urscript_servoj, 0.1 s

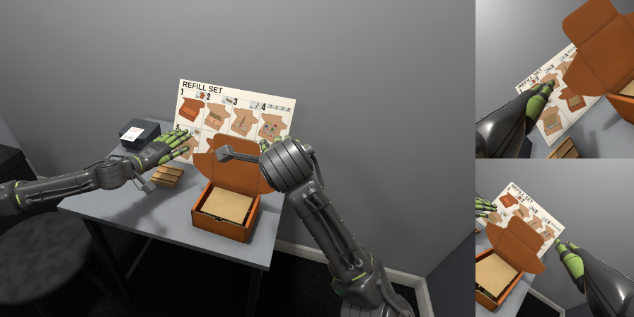R joints 75 38 -38 111 47 -104 44, 532 -192 1068, 22 1 -98, 98 3 22, 30, tips 56 104 74, 27 144 97, 5 153 102, -18 145 98, -40 122 85. L joints 72 44 -79 96 17 -36 65, 658 141 908, 56 -17 -81, -77 25 -58, 30, tips 55 -104 74, 27 -144 97, 4 -153 102, -18 -145 97, -40 -123 85. Torso joints 325. Base. Camera 76 -218 1506, 73 19 -65, 28 -96 3
servoj([1.3144, 0.6557, -0.6689, 1.9448, 0.8247, -1.8150, 0.7678]) # right
rq_move(176) # right
set_thumb([0.056, 0.104, 0.074]) # right
set_index([0.027, 0.144, 0.097]) # right
set_middle([0.005, 0.153, 0.102]) # right
set_ring([-0.018, 0.145, 0.098]) # right
set_little([-0.040, 0.122, 0.085]) # right
servoj([1.2603, 0.7760, -1.3781, 1.6757, 0.2930, -0.6358, 1.1341]) # left
rq_move(177) # left
set_thumb([0.055, -0.104, 0.074]) # left
set_index([0.027, -0.144, 0.097]) # left
set_middle([0.004, -0.153, 0.102]) # left
set_ring([-0.018, -0.145, 0.097]) # left
set_little([-0.040, -0.123, 0.085]) # left
set_torso([0.325])
set_base([0.000, 0.000, 0.0000])

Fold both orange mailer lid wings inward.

servoj([1.3617, 0.5153, -0.7635, 1.8721, 0.7225, -1.8401, 0.8370]) # right
rq_move(175) # right
set_ring([-0.018, 0.146, 0.096]) # right
servoj([1.1844, 0.6871, -1.3229, 1.5755, 0.1291, -0.6446, 1.2303]) # left
rq_move(178) # left
set_thumb([0.055, -0.104, 0.075]) # left
set_index([0.027, -0.143, 0.096]) # left
set_middle([0.005, -0.154, 0.102]) # left
set_little([-0.040, -0.124, 0.084]) # left
